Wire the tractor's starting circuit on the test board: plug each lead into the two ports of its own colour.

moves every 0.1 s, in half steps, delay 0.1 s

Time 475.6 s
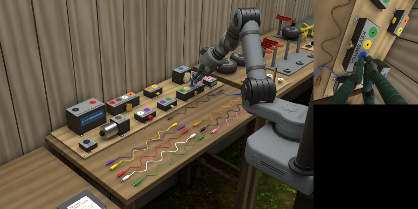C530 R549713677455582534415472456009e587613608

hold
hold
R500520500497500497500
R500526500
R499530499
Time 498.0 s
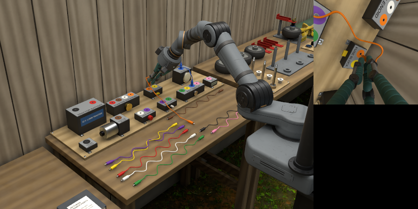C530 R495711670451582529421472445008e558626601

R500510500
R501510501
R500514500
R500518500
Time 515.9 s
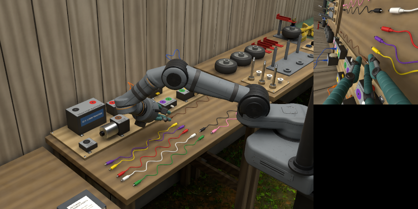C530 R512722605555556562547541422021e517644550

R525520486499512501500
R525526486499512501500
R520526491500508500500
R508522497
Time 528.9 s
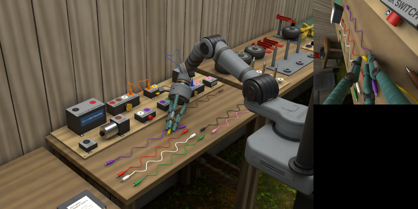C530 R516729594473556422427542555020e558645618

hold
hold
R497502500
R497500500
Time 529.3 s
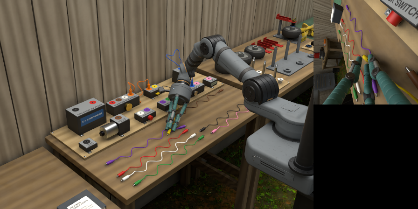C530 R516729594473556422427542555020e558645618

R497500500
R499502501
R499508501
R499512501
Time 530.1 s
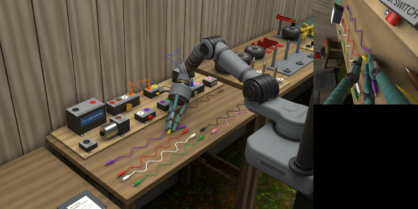C530 R516730594473556421428542554015e558646618

R496508501501500501494
R496508501503500500495
R496506501503500500495
hold
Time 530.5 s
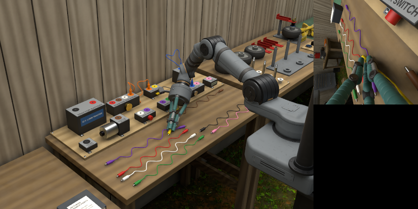C530 R517730594474556421428543554009e558646618

hold
hold
R496496501
R496484501503500503500
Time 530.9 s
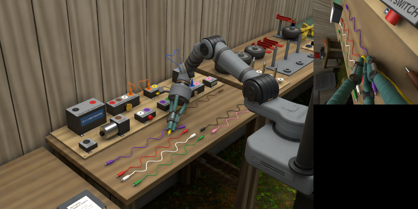C530 R516730594474556421428543554009e558646618

R496468499509496503500
R499454499520492503500
R496438504533486504500
R492426514541480504500
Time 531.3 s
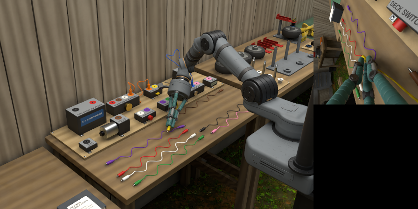C530 R516724594474562426426536556009e558636614

R489426528548476502500
R488432541550476504500
R486446554550478504500
R487460565551478505500
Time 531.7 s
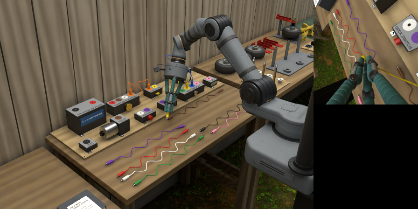C530 R513708600482583448416515552009e559617599

R487474568550478507500
R488484572551478505500
R488494578551478505500
R490500582552478507500
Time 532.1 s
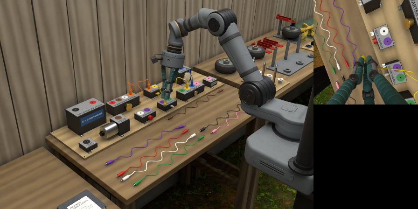C530 R511702615485597480408493539009e560610590

R490504588552478507500
R492506593552480507500
R493508599551480505500
R491510603547482504500
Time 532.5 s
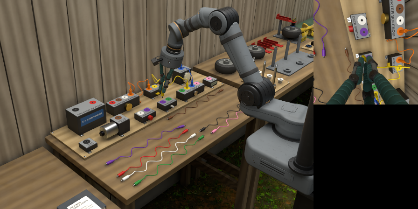C530 R508702634480597515404478517009e560607584

R491512606541484504500
R491514609533486504500
R490514605523492503500
R488516598513496501500
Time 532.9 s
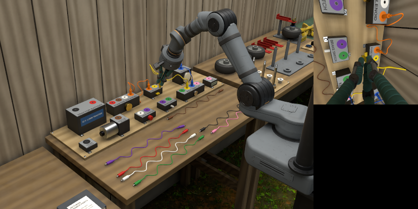C530 R506704657474588540404473496009e559610589

R485518575507498501500
R484518551
R485516530
R486514517
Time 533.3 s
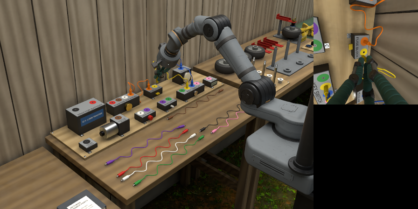C530 R503707674473585544404473493009e557619599

R492510509
hold
hold
hold
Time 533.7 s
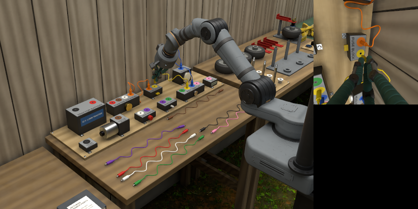C530 R501709676473585545404473493009e555622601

hold
R499506501
R496512504
R497512503
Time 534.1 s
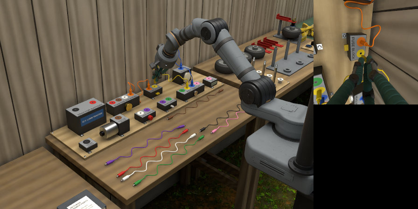C530 R501709676473585545404473493009e555622601

R499510501
R500510500
R500510500
R500510500
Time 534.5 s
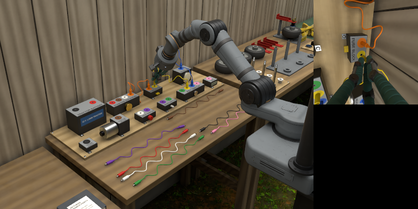C530 R500712677473585545404473493009e554624602

R501510499
R501514499
R501518499
R501520499
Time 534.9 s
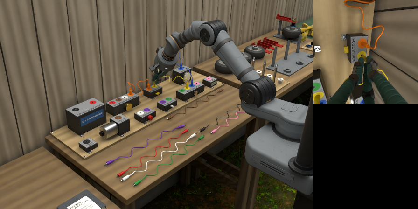C530 R500713677472585545404472493009e554624602

hold
hold
R501504501
R501490499
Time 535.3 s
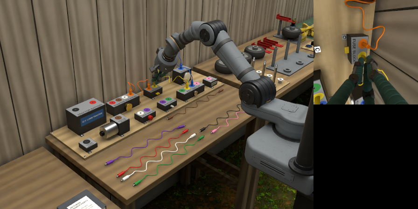C530 R500713676472584546404472492009e554624602

R500478500
R500468500
R501476499
hold
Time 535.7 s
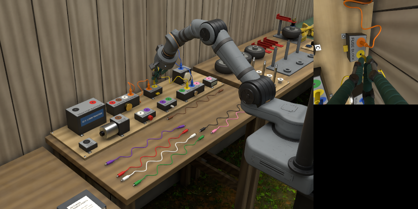C530 R500710676473585545404473493008e555623601

hold
hold
hold
hold
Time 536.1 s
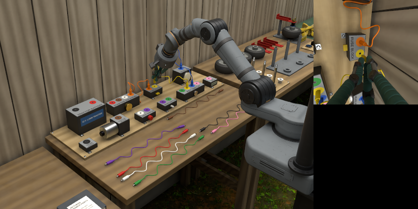C530 R500709676473585545404473493008e555623601

hold
R501508501
R503514503
R501516504
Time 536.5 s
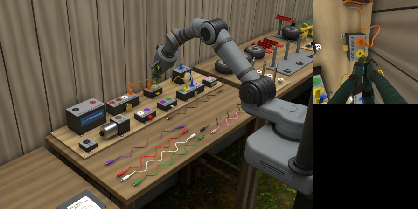C530 R500710676473585545404473493008e555623601

R501512501
R501510499
R500510497
R500512500
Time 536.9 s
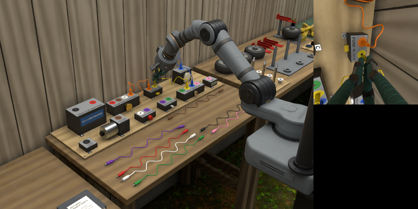C530 R501712677473585545404473493008e555624602

R500518500
hold
R500518500496500499500
hold
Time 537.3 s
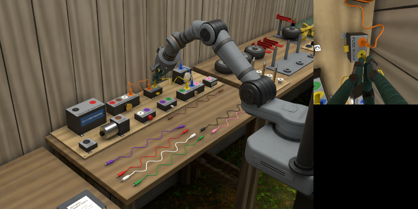C530 R501712677472584546404472493009e554624602

hold
R499506499
R499496499
R500484500
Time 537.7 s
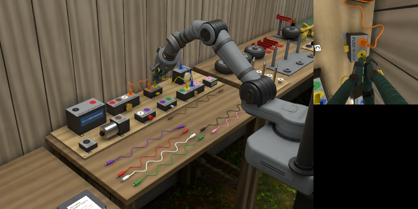C530 R501712677472585545404472493009e555624602

R500474500
R501480499
hold
hold
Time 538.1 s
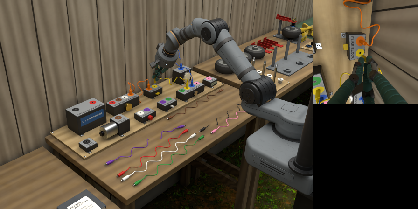C530 R501709677472585544404473493009e555623602

hold
hold
R499508499
R499516499
R500516500
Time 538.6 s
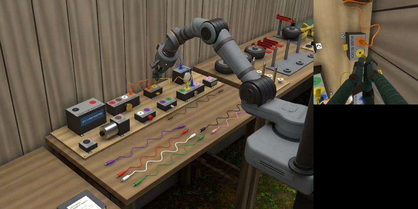C530 R501709677472585544404473493009e555623602

R500510500
R501510499
R500512500
R500512500
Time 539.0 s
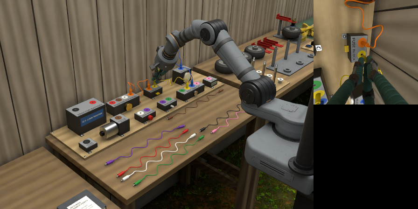C530 R501712676472585544404473493009e555624602

R500514500
hold
hold
R501512499
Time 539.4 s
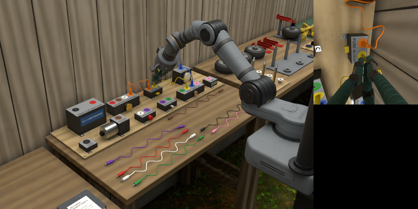C530 R500713677472585545404472493008e554624602

hold
R501514499
R501522499
R501530499
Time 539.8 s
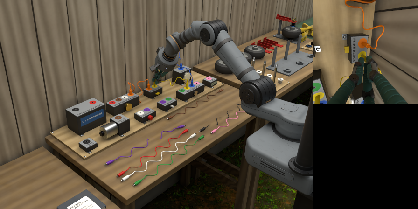C530 R500713676472585545404472493008e554624602

R503536497
R503540497
R503540497
R503532497
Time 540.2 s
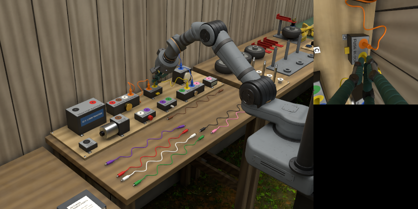C530 R500715677470583547405471492008e554625602

R503522497
R504510499
R503502500
R503498500
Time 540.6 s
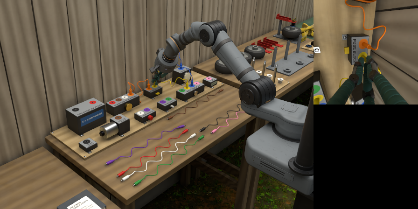C530 R500715677472585545404472493008e554625602

R501496499
hold
hold
R503496500500500500512
hold
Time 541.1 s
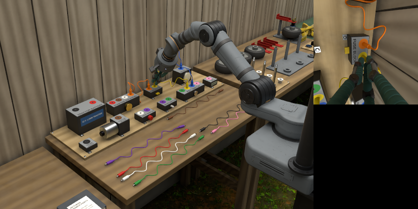C530 R500715677472585544404473493008e554625603

hold
hold
hold
hold
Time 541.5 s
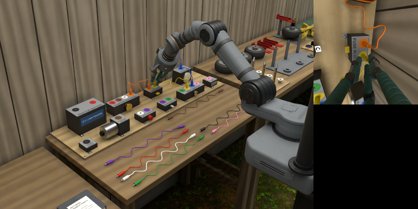C530 R501714677472585544404473493021e554625603

R503494494
R507482487
R515462473
R524442459
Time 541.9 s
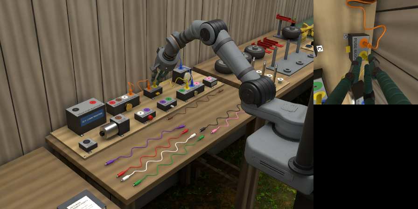C530 R501712676472585544404473493021e555623602

R526436453499496496500
R526444456498492487500
R522460455497484477500
R521470447495472468500
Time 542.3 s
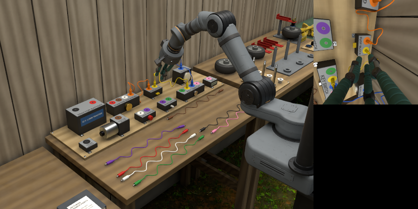C530 R507700666474586543403476490021e560612593

R518480439494466458500
R516490435494464455500
R512504431492462453500
R509516431494462452500
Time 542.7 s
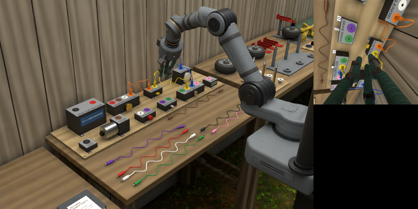C530 R511695654490593536405502468021e558609588

R506522431495462453500
R505524432494462455500
R505526432492462453500
R506526433494464452500
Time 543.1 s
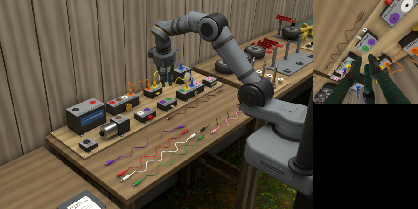C530 R513698639512594532424530442021e550612582

R504526433495464453500
R504526433494464455500
R504526433494462455500
R504526433495462456500
